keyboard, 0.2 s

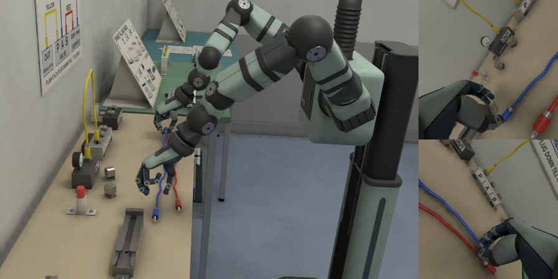R -102 587 1461, -1 99 11, -100 0 -4, 8, tips 12 28 104, 20 47 105, 6 50 106, -8 36 47. L -87 556 1007, 1 99 -11, 100 0 3, 32, tips 12 -17 105, 20 -61 106, 5 -61 105, -8 -34 55. Base. Camera 621, 3 39 92, 100 -7 0

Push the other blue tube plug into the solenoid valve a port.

R> f1 w11 x8 L> f4 w1 x1
